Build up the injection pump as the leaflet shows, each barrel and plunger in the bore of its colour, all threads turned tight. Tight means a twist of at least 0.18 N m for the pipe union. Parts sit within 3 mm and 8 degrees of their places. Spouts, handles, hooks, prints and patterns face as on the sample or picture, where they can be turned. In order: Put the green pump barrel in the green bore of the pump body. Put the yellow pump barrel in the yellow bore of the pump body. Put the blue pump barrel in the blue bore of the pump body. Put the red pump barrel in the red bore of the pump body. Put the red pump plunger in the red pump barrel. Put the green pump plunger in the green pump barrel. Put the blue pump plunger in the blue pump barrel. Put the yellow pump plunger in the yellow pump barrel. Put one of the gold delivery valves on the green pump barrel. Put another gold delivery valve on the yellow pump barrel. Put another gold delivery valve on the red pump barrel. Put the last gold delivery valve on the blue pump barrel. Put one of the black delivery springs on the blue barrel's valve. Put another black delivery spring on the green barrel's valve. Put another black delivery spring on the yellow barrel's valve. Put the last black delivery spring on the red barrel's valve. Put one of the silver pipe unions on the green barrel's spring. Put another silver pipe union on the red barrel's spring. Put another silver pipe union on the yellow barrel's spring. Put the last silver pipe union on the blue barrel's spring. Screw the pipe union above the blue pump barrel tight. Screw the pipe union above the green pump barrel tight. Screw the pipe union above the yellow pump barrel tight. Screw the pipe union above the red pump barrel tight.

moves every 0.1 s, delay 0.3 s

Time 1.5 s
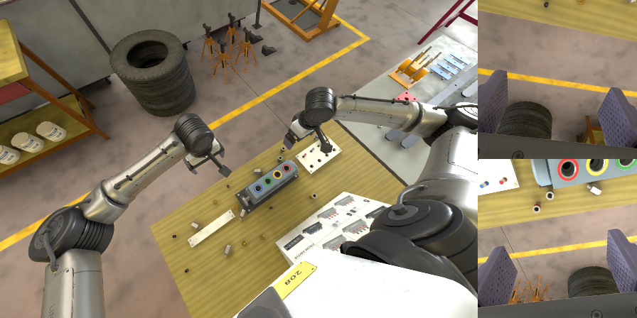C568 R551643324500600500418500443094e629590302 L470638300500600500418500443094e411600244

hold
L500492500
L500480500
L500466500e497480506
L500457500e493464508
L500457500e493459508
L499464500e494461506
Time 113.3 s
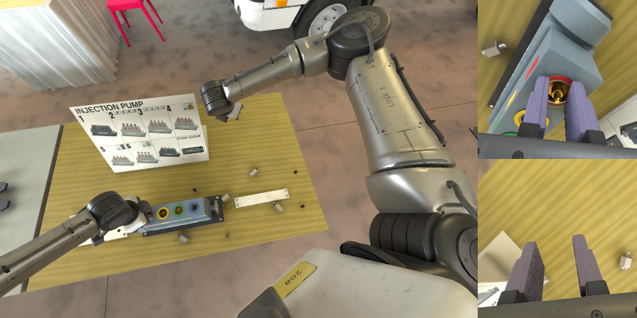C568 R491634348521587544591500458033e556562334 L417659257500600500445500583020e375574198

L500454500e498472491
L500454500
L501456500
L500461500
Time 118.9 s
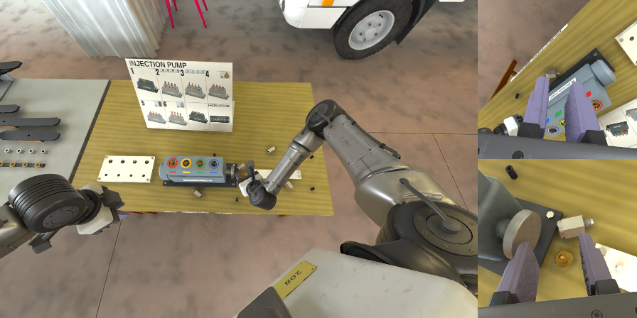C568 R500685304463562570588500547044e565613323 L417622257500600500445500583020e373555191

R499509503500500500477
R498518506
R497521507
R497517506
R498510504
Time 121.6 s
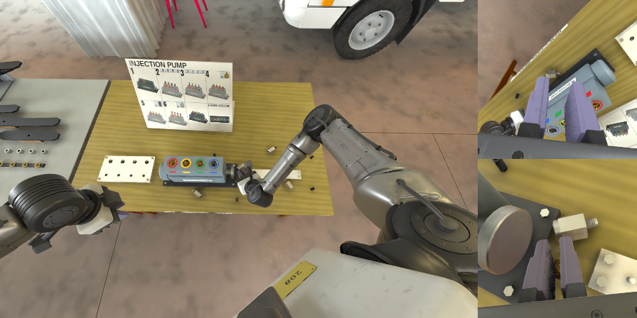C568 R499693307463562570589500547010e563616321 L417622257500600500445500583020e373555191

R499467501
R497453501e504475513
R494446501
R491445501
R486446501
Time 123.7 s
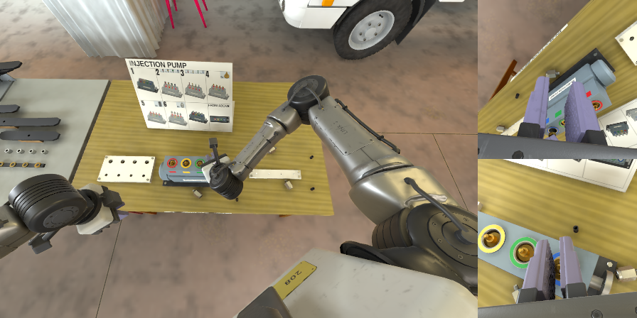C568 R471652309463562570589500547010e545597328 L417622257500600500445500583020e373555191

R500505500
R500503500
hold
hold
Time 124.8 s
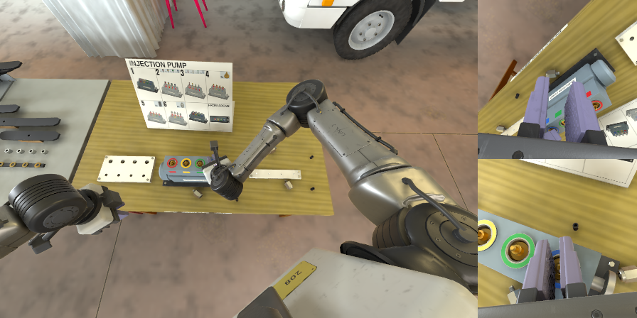C568 R470656309463562570589500547010e545599328 L417622257500600500445500583020e373555191

hold
hold
R501494497500500500536
R506487496499500499500
R521483501494498496500
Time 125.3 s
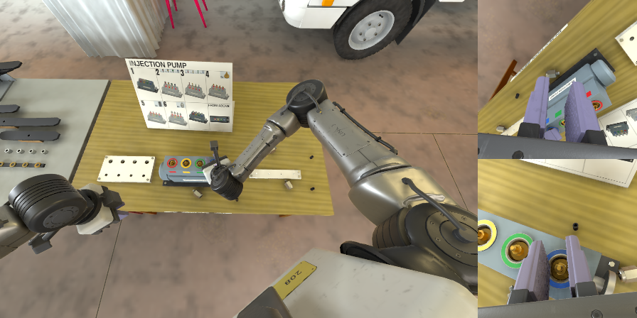C568 R470656309463562570589500547021e545599328 L417622257500600500445500583020e373555191

R536483510488496493500
R538488525485495491500e555466513
R529496536485495491500e550465509
R509510541485495491500
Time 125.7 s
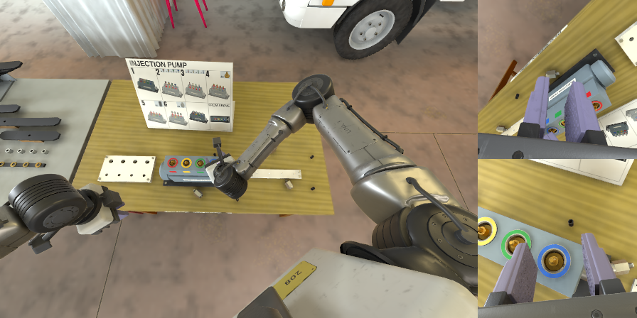C568 R476651309464567565588500548053e549596329 L417622257500600500445500583020e374555191

R495524539484495490500
R484535532484495490500
R479540524485495490500
R477545514486495489500
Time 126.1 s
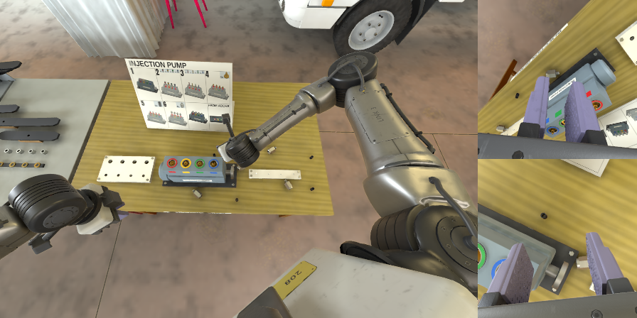C568 R485652323470583547584499554057e567584333 L417622257500600500445500583020e373555191

R476547508486495489500
R477549502486495489500
R478547499486495489500
R482541497486494488500
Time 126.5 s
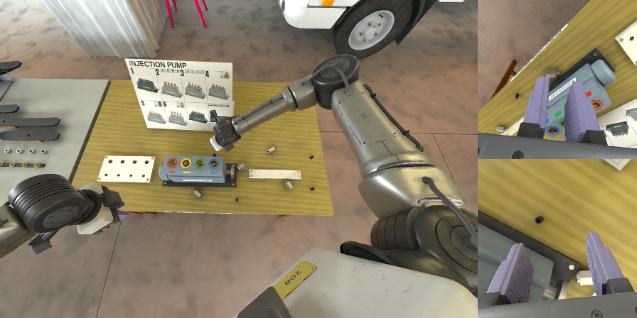C568 R478666332480594528580499560057e558585333 L417622257500600500445500583020e373555191

R487531496487495489500
R493517497492497493500
hold
hold
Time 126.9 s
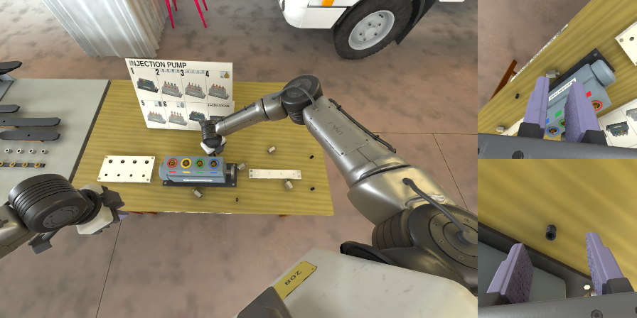C568 R468687332496600505575500566057e541596328 L417622257500600500445500583020e374555191

R501500501
R500502500500500500473
R501508500
R501514500
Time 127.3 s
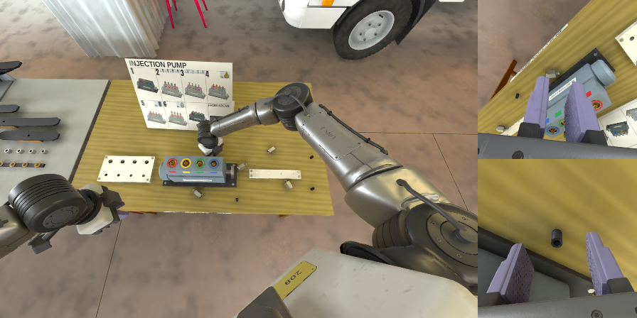C568 R467690331500600500574500568057e535599325 L417622257500600500445500583020e373555191

R501517500501500501500
R500516500
R500509500
hold
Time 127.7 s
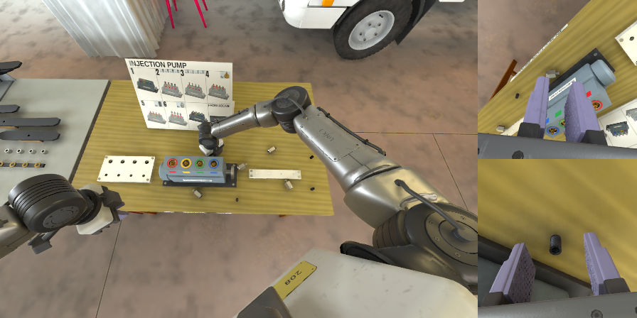C568 R467694331500600500574500568048e535601324 L417622257500600500445500583020e373555191

R500500500
R500500500
hold
hold
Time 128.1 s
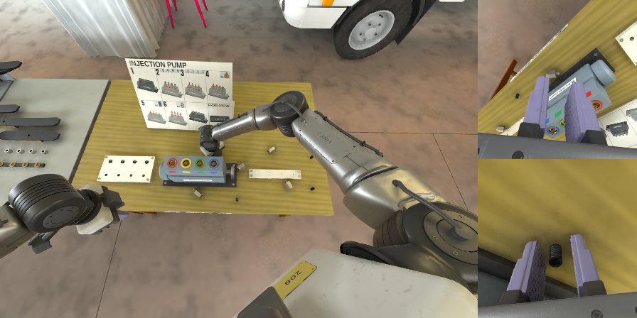C568 R467697331500600501574500568030e534604323 L417622257500600500445500583020e373555191

R500500500500500500470
hold
R500500500
hold
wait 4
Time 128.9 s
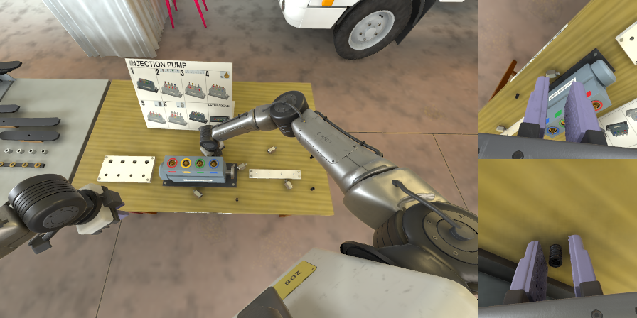C568 R467697331500600501574500568026e534604323 L417622257500600500445500583020e373555191

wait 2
R500493500
R500484500
R500469500500505500500e506478511
R500458498499511499500
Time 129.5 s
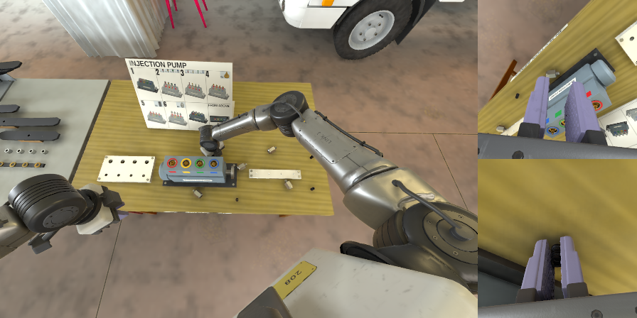C568 R467697331500600501574500568011e534604323 L417622257500600500445500583020e373555191

R501451496499515499500
R501451493499515500500
R502453489500515500500
R503454485500515499500e510473508
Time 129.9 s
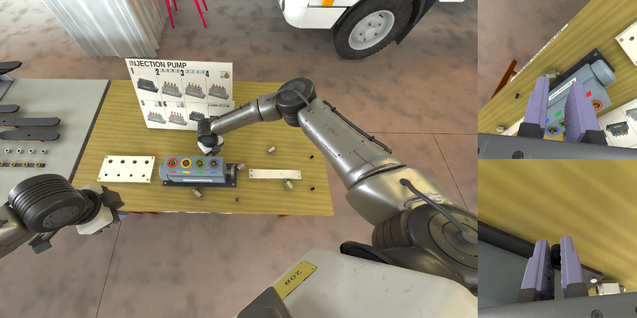C568 R467683331500600500580500560011e537597326 L417622257500600500445500583020e373555191

R504456479499514499500e509473507
R505459474499514500500e509476506
R506467466499515500500e506482504
R508476462499515500500
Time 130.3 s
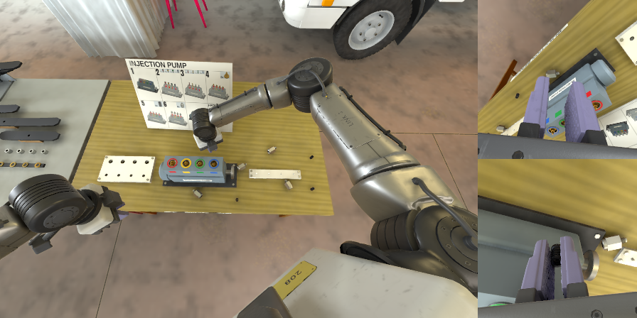C568 R468664326500600501591499542011e542586331 L417622257500600500445500583020e373556191

R507490465499514499500
R505502473500513499500
R503506484500509500500
hold
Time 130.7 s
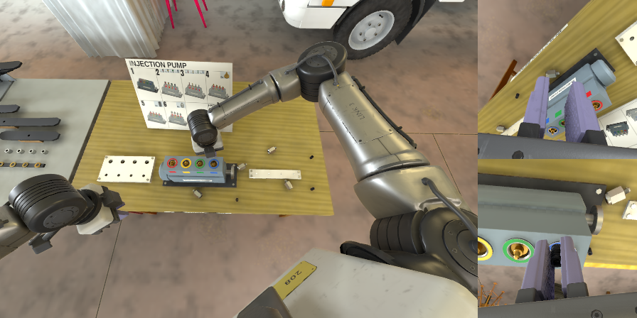C568 R471651312500600500598500522011e545578333 L417622257500600500445500583020e373555191

hold
hold
hold
hold
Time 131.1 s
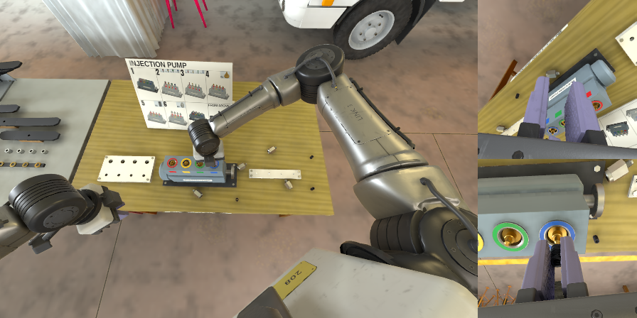C568 R472653306500600500599500512011e545579332 L417622257500600500445500583020e373555191

R500504499
R499507499
R500509499
R500508500
R500508500
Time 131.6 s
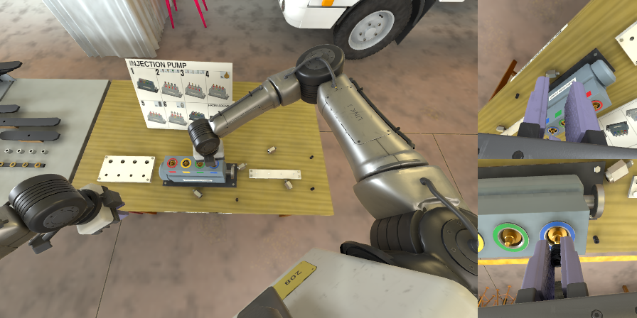C568 R472653306500600500599500512011e545579332 L417622257500600500445500583020e373555191

R500507500
R500505500
hold
hold
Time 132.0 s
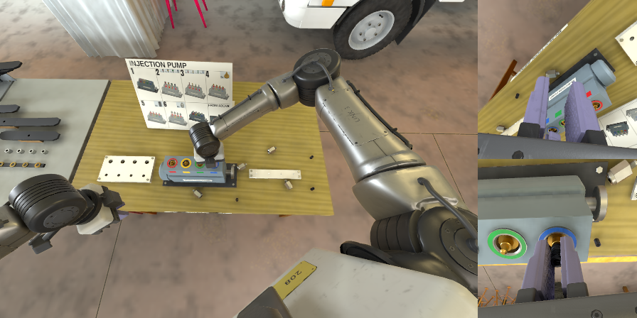C568 R472657306500600500599500512011e544581332 L417622257500600500445500583020e373555191

R500501500500500500510
R500501500500500500509
hold
hold
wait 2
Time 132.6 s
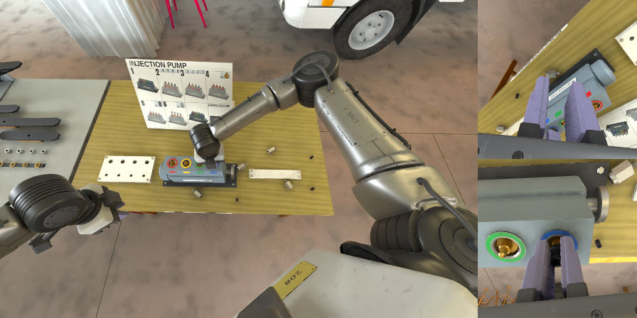C568 R472658306500600500599500512011e544582332 L417622257500600500445500583020e373555191

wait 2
R500492500500500500539
R502485498
R512485485500503500500
R524493470500505499500e509496502
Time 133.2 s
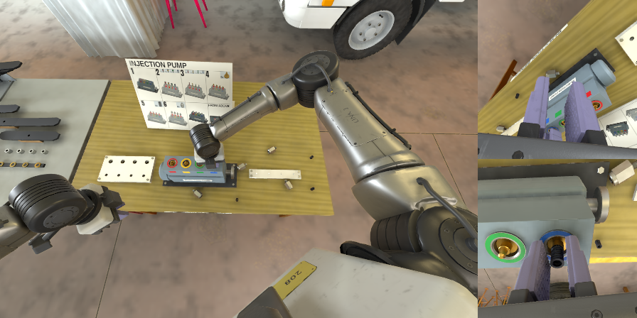C568 R472658306500600500599500512020e544582332 L417622257500600500445500583020e373555191

R531505461500506499500e510505501
R530515461500506500500e509512500
R528525464499506500500
R525531467499506500500
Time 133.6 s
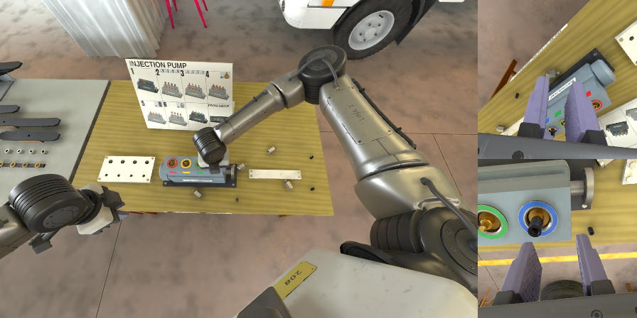C568 R478653298501600500600499508043e546580333 L417622257500600500445500583020e373555191

R522538472500506500500
R517543477500506500500
R513548484500506500500
R509549489500506500500
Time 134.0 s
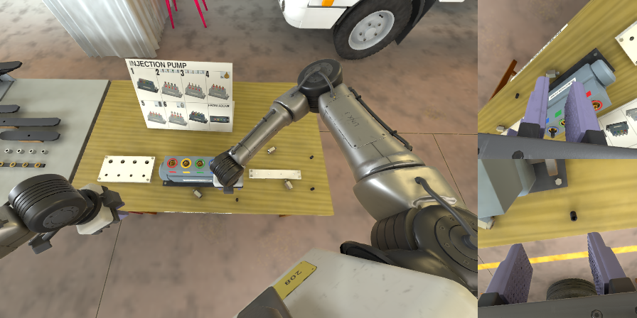C568 R489664284500600500600500499059e549587332 L417622257500600500445500583020e373555191

R505543494500506500500
R502533497500506500500
R501519500
hold
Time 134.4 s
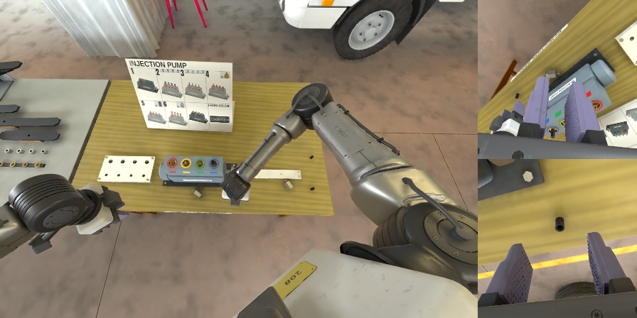C568 R494683278500600500600500490059e550602327 L417622257500600500445500583020e373555191

hold
hold
hold
hold
